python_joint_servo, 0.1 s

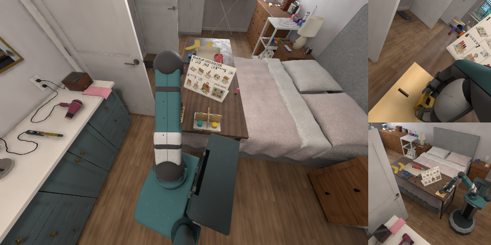R joints 71 40 122 -20 8, 246 -475 893, 8 2 -100, 22 -98 0, 21, tips 15 28 124, 21 64 125, 4 65 125. Torso joints 707. Base. Head -70 55. Camera -35 104 1648, 20 -54 -82, -94 -34 0
arm.servo_j([1.236, 0.704, 2.125, -0.341, 0.139])
arm.gripper.move(0.021)
arm.move_thumb(0.015, 0.028, 0.124)
arm.move_index(0.021, 0.064, 0.125)
arm.move_middle(0.004, 0.065, 0.125)
torso.move(0.707)
base.move(0.000, 0.000, 0.000)
head.move(-1.221, 0.958)

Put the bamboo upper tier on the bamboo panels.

arm.servo_j([1.217, 0.556, 2.163, -0.231, 0.141])
arm.gripper.move(0.007)
arm.move_thumb(0.016, 0.039, 0.121)
arm.move_index(0.020, 0.056, 0.123)
arm.move_middle(0.004, 0.062, 0.124)
head.move(-1.220, 0.959)
